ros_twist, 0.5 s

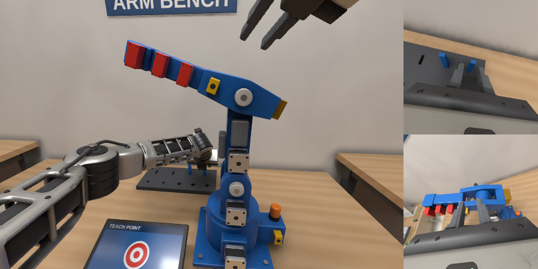R 448 57 494, 68 53 -50, 40 -85 -35, 26. L 736 243 81, 69 17 -71, 25 -97 0, 31. Base. Head 20 20. Camera 127 32 444, 88 32 -34, 34 -94 0

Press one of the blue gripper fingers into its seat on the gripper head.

right_twist: {linear: {x: 0.000, y: 0.000, z: 0.000}, angular: {x: 0.00, y: 0.00, z: 0.00}}
right_gripper: {position: 0.026}
left_twist: {linear: {x: 0.049, y: 0.014, z: -0.085}, angular: {x: 0.00, y: 0.00, z: 0.02}}
left_gripper: {position: 0.031}
cmd_vel: {linear: {x: 0.000, y: 0.000}, angular: {z: 0.000}}
head: {pan: 0.00, tilt: 0.00}
